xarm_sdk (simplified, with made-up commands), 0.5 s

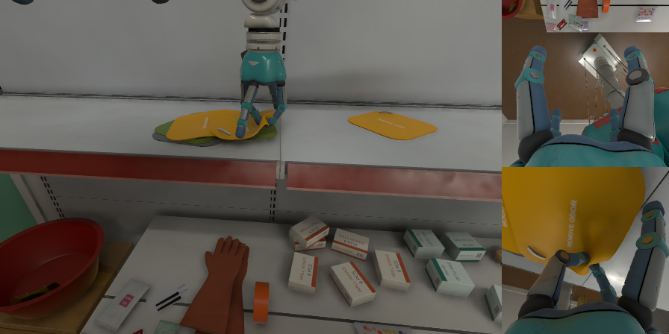R 497 -371 1009, -1 1 -100, -90 -43 0, 1, tips 0 -2 119, 90 0 113, 0 13 120, -90 0 113. L 348 -67 1201, 0 0 -100, 0 -100 0, 126, tips 0 73 123, 73 0 123, 0 -73 123, -73 0 123. Camera 146 -57 1179, 67 -55 -50, -63 -77 0
right.set_servo_cartesian([497.3, -371.3, 1008.7, 180.0, 0.9, -64.7])
right.set_gripper_position(6)
right.move_thumb(0.0, -1.6, 119.3)
right.move_index(89.6, 0.0, 113.5)
right.move_middle(0.0, 12.7, 120.2)
right.move_ring(-89.6, 0.0, 113.5)
left.set_servo_cartesian([348.5, -67.3, 1200.8, 179.9, 0.0, 0.0])
left.set_gripper_position(850)
left.move_thumb(0.0, 72.7, 123.1)
left.move_index(72.8, 0.0, 123.1)
left.move_middle(0.0, -72.8, 123.1)
left.move_ring(-72.8, 0.0, 123.1)

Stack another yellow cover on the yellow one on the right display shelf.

right.set_servo_cartesian([500.3, -369.5, 1030.8, 179.9, 0.9, -64.7])
right.set_gripper_position(0)
right.move_thumb(0.0, 7.8, 112.8)
right.move_index(78.5, 0.0, 119.9)
right.move_middle(0.0, -4.2, 110.2)
right.move_ring(-78.4, 0.0, 119.9)
left.set_servo_cartesian([348.5, -67.3, 1200.6, 179.9, 0.0, 0.0])
